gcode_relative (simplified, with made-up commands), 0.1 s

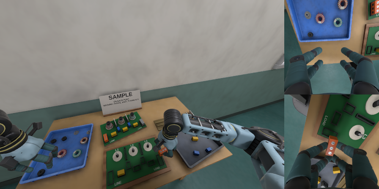R 344 -172 80, 0 0 -100, 86 51 0, 14, tips 18 -14 129, 19 16 130, -19 5 131, -19 -5 131. L 347 323 176, 0 0 -100, 0 -100 0, 44, tips 19 30 131, 19 -30 131, -19 -30 131, -19 31 131. Base. Camera 139 -16 587, 80 -15 -58, -19 -98 0

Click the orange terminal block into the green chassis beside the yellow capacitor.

T1 G91 G1 X-2.8 Y22.5 Z-0.3 A-0.2 B0.0 C6.6 S0.0
T2 G91 G1 X0.0 Y0.0 Z0.0 A0.0 B0.0 C0.0 S44.5
